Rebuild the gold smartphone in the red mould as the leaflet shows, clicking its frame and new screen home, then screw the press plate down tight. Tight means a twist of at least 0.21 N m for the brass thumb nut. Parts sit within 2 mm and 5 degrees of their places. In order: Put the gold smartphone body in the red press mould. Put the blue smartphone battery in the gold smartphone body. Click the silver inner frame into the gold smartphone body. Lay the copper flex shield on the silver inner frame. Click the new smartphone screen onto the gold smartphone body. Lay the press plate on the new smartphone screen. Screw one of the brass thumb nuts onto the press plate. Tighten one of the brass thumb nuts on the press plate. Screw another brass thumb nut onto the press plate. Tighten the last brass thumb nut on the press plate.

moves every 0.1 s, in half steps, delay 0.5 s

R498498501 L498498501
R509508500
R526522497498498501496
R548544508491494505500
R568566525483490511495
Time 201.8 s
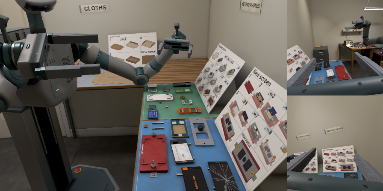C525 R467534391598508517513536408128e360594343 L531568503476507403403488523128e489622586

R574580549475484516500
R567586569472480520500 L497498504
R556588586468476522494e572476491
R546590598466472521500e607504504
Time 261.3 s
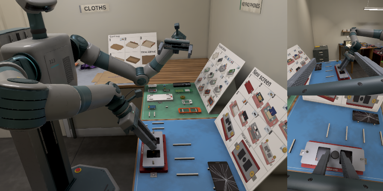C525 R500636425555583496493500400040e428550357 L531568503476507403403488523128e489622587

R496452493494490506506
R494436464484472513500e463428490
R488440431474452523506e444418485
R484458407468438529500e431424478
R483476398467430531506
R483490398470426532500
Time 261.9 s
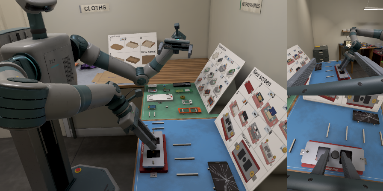C525 R500634425554584496495498400046e427548357 L531568503476507403403488523128e489622586

R484494399471424531500
R484496404476422531500
R484496404479422532500e478516485
R483498402481420533500
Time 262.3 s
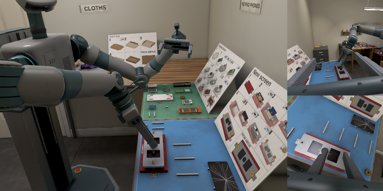C525 R498626414545589497521486403059e420538354 L531568503476507403403488523128e489622587

R483500398483416532500
R483518398488414532500
R483538402492416532500
R485560422496430527500
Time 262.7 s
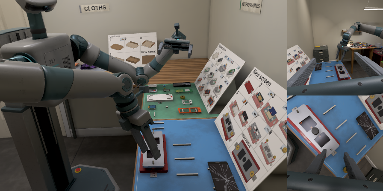C525 R496626397529596499562480424058e412534352 L531568503476507403403488523128e489622586

R489566447497448520500
R494554472497470511500
R496530488497484504500
hold
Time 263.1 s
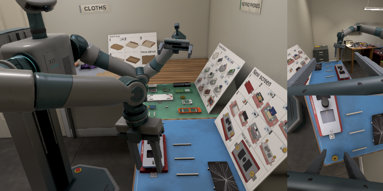C525 R494627380511599500592490463058e409537350 L531568503476507403403488523128e489622587

hold
hold
hold
hold
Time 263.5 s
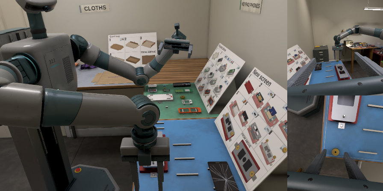C525 R492637371500600501600500491058e413543350 L531568503476507403403488523128e489622587

hold
R499496503
hold
hold
R499498503
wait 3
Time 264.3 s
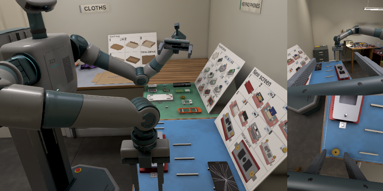C525 R492638371500600500600500493058e414544350 L531568503476507403403488523128e489622587

R500512500500502500479
R502524499e517508507
R501534497
R500534500
R498524501
R498514501
hold
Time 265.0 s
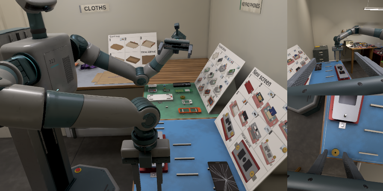C525 R492639371500600500600500492038e414544350 L531568503476507403403488523128e489622587

R498500501500500500480
hold
hold
hold
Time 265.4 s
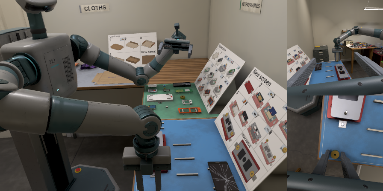C525 R493644371500600500600500492037e416546350 L531568503476507403403488523128e489622587

R498494501
R498476501500498500500
R496454502500492500500
R496432502500468500500
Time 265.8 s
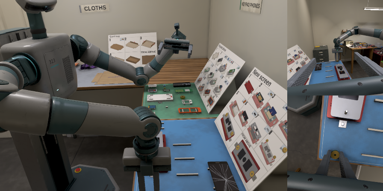C525 R493645371500600500600500492027e416547350 L531568503476507403403488523128e489622587

R497422504500442500500
R499426512500424500500e498470505
R502434520498416501500
R505448534498414501500
R505462543498412501500
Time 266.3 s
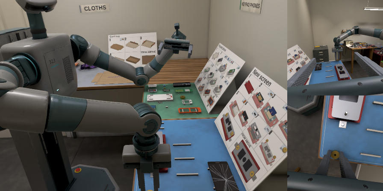C525 R492641371500600500600500495027e415546350 L531568503476507403403488523128e489622587

R504478550500412500500
R504488554500412500500
R505494556500412500500e528500514
R506496558500412500500e532498517
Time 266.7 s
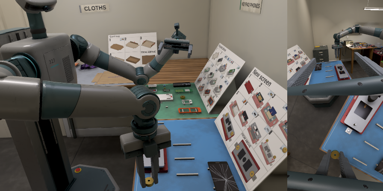C525 R493628374500600500591500542027e413540351 L531568503476507403403488523128e489622587

R507498560500414500500e532500517
R507498560500414500500e535504518
R506502565500414500500e538504520
R507506567500416500500e538508520
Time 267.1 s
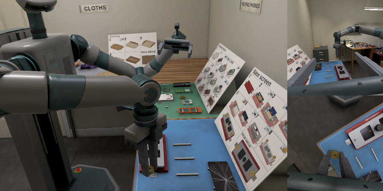C525 R494626382500600500559500581027e417540352 L531568503476507403403488523128e489622587

R506518565500430500500e542510523
R505528556500448500500
R504522537502470499500
hold
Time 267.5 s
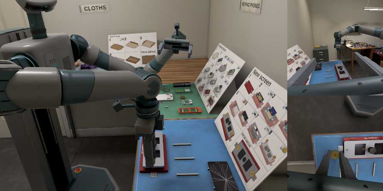C525 R495626390500600500519500598027e420539354 L531568503476507403403488523128e489622587

R498502505
hold
R498498501500500500500
R498498501
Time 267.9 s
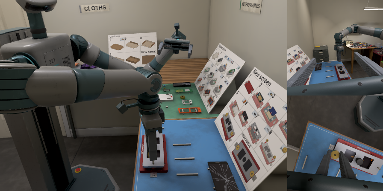C525 R497630401500600500479500598027e427541358 L531568503476507403403488523128e489622587

R498502501
R500512500498500501500
R500516500
R500518500
R500516500
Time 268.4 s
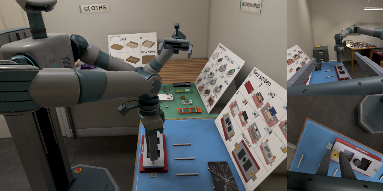C525 R497630402500600500477500597027e427541358 L531568503476507403403488523128e489622587

R500516500
R498514501
R498514501
R498512501
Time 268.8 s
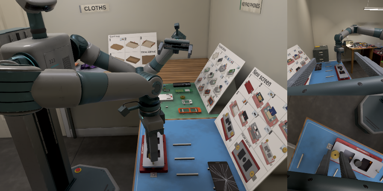C525 R497632402500600500477500597027e428542358 L531568503476507403403488523128e489622587

R498508501
R498504501
R498502501
hold
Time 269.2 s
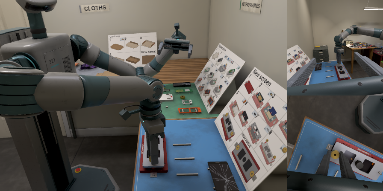C525 R497635402500600500477500597027e429544358 L531568503476507403403488523128e489622587

hold
R498502501500546500500e505496504
R498502501500592500500
R498502501500628500500
R498502501500642500500e505494504
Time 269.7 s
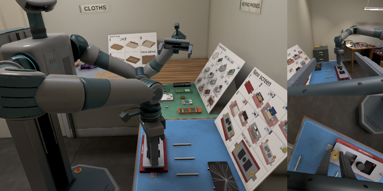C525 R497636402500600499477500597027e429545358 L531568503476507403403488523128e489622587

R498502501499646498500
R498502501499646498500e507486508
R498502501499646498500
R498502501502648499500
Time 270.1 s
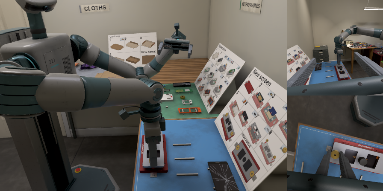C525 R497636402499600499506501600027e429544358 L531568503476507403403488523128e489622586

R498502501502648499500e507488508
R498502501502648499500
R498502501499646498500
R498502501499646498500e510488510
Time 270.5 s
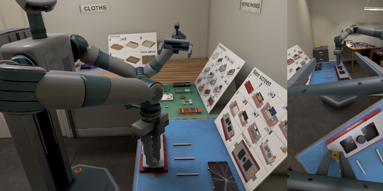C525 R497636402499600499577501563027e429542359 L531568503476507403403488523128e489622586

R498502501499648498500
R498502501499648498500
R498502501499648498500e507484510
R498502501499646498500
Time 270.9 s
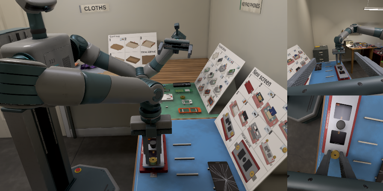C525 R497637402499600500599501485027e430540360 L531568503476507403403488523128e489622586

R498502501499646498500
R498502501499648498500e509482513
R498502501499648498500
R498502501499648498500e511478517
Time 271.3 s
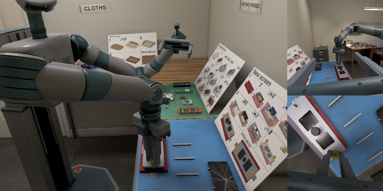C525 R497637402499600500546500411027e430537361 L531568503476507403403488523128e489622587

R498502501500646500500
R498502501500646500500e512476518
R498502501500648500500
R498502501500648500500
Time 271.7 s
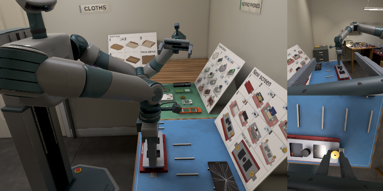C525 R497637402500600500475500403027e430534362 L531568503476507403403488523128e489622587

R498502501500648500500
R498502501499640498500e514476522
R498502501499600498500
R498502501500556500500
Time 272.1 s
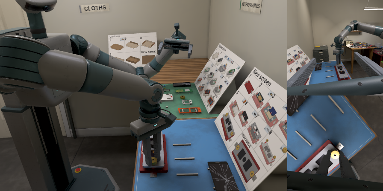C525 R497637402500600500412500453027e431530364 L531568503476507403403488523128e489622586

R498502501500522500500
hold
hold
hold
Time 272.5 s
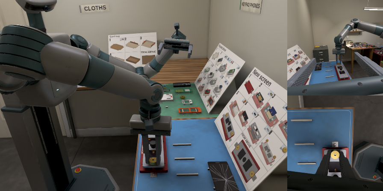C525 R497637402500600500407500537027e433525368 L531568503476507403403488523128e489622587

R498502501500454500514e493548474
R498502501500408500513e483588452
R497500499500372500500
R498498496500360500500
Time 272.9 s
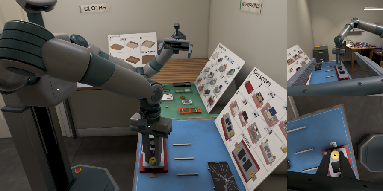C525 R497637402500600500411500546027e433524368 L531568503476507403403488523128e489622587

R497498499500356500500
R498498501500354500500
R498498501500354500500
R498498501500356500500e502522495
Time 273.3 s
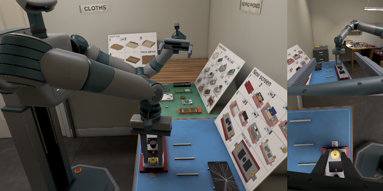C525 R497637402499600500402499517040e432530365 L531568504476507403403488523128e489622587

R498498501500356500500
R500498500500354500500e504516498
R498500501501354502500
R498498501501354502500
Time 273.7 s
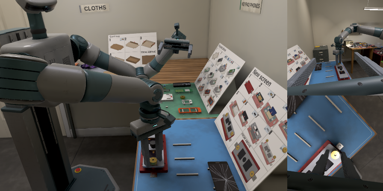C525 R497637402500600499427499432040e430539360 L531568503476507403403488523128e489622587

R498498501500354500500e501514497
R497498499500354500500
R497498499500354500500
R498498501501356502500e502510499
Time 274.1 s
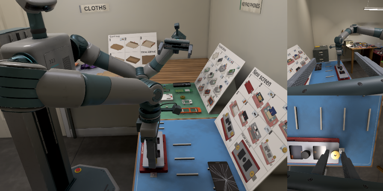C525 R497637402500600499491499400040e429541359 L531568503476507403403488523128e489622587

R498498501501356502500
R498498501500356500500
R498498501500354500500
R498500501500354500500e505510502
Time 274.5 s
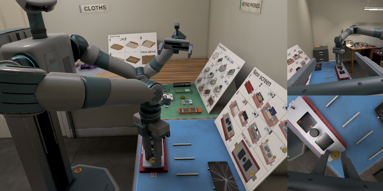C525 R497637402500600500568500427040e429543359 L531568503476507403403488523128e489622587

R498498501500354500500
R498498501500354500500
R498498501500354500500
R498498501500354500500e505512502
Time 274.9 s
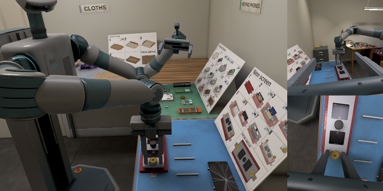C525 R497637402500600500600500500040e429545358 L531568503476507403403488523128e489622587

R498498501500354500500
R497498499498362501500
R497498499498402501500
R497498499500456500478
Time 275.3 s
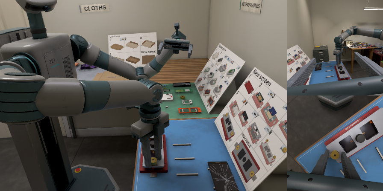C525 R497637402500600500558500581040e428547357 L531568503476507403403488523128e489622587

R498498501500528500500e504498503
R498500501500586500500
R498500501500624500500e509486509
R498500501500640500500
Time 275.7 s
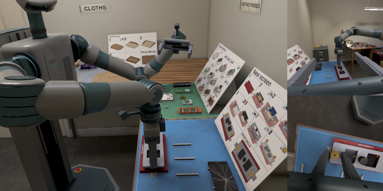C525 R497637402500600500486500599040e428549357 L531568503476507403403488523128e489622587

R498500501500644500500
R498500501500646500500
R498500501499646498500e505494504
R498500501499646498500
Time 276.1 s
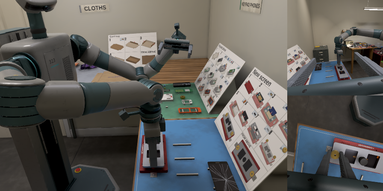C525 R497637402499600500508500600027e428549357 L531568503476507403403488523128e489622587

R498500501499644498500
R498500501500644500500e505492504
R499500503500646500500
R499500503500646500500
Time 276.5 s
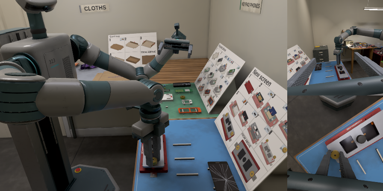C525 R497637402499600500578501562027e429547358 L531568503476507403403488523128e489622587

R499500503499646498500e506490506
R499500503499646498500
R498500501499646498500e507486508
R498500501499644498500
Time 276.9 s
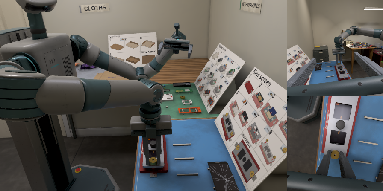C525 R497637402499600500599501484027e429546358 L531568503476507403403488523128e489622587

R498500501499644498500
R498500501499646498500e507488508
R498500501499646498500
R498500501499646498500
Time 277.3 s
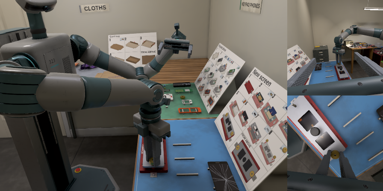C525 R497637402499600500554500416027e429544359 L531568503476507403403488523128e489622586

R498500501499646498500e507486508
R498500501500646500500
R498500501500644500500
R498500501500644500500e508482511
